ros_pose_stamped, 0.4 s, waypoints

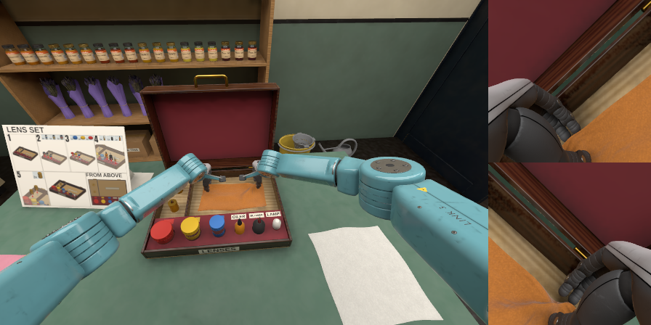R 632 -104 30, 1 1 -100, 100 0 1, 22, tips 15 28 125, 21 65 125, 4 66 125. L 632 95 29, 0 0 -100, -100 0 0, 23, tips 15 -28 124, 21 -65 125, 4 -66 125. Base. Head -5 42. Camera 131 -7 595, 74 -6 -67, -9 -100 0
right_pose: {position: {x: 0.6322, y: -0.1044, z: 0.0299}, orientation: {x: -0.708, y: -0.706, z: -0.005, w: 0.000}}
right_gripper: {position: 0.0222}
right_thumb: {thumb_x: 0.0150, thumb_y: 0.0280, thumb_z: 0.1246}
right_index: {index_x: 0.0211, index_y: 0.0649, index_z: 0.1251}
right_middle: {middle_x: 0.0038, middle_y: 0.0656, middle_z: 0.1252}
left_pose: {position: {x: 0.6324, y: 0.0949, z: 0.0292}, orientation: {x: -0.708, y: 0.706, z: -0.001, w: 0.001}}
left_gripper: {position: 0.0227}
left_thumb: {thumb_x: 0.0152, thumb_y: -0.0279, thumb_z: 0.1242}
left_index: {index_x: 0.0211, index_y: -0.0655, index_z: 0.1251}
left_middle: {middle_x: 0.0043, middle_y: -0.0657, middle_z: 0.1248}
base: {forward: 0.0000, left: 0.0000, turn_left: 0.000}
head: {pan: -0.086, tilt: 0.734}

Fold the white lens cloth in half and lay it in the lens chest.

right_pose: {position: {x: 0.6320, y: -0.1045, z: 0.0398}, orientation: {x: -0.708, y: -0.706, z: -0.005, w: 0.001}}
right_gripper: {position: 0.0218}
right_thumb: {thumb_x: 0.0150, thumb_y: 0.0282, thumb_z: 0.1246}
right_index: {index_x: 0.0213, index_y: 0.0653, index_z: 0.1249}
right_middle: {middle_x: 0.0038, middle_y: 0.0652, middle_z: 0.1251}
left_pose: {position: {x: 0.6313, y: 0.0947, z: 0.0392}, orientation: {x: -0.708, y: 0.706, z: -0.001, w: 0.001}}
left_gripper: {position: 0.0225}
left_thumb: {thumb_x: 0.0151, thumb_y: -0.0273, thumb_z: 0.1242}
left_index: {index_x: 0.0215, index_y: -0.0652, index_z: 0.1247}
left_middle: {middle_x: 0.0043, middle_y: -0.0658, middle_z: 0.1248}
base: {forward: 0.0002, left: 0.0001, turn_left: 0.000}
head: {pan: -0.084, tilt: 0.733}
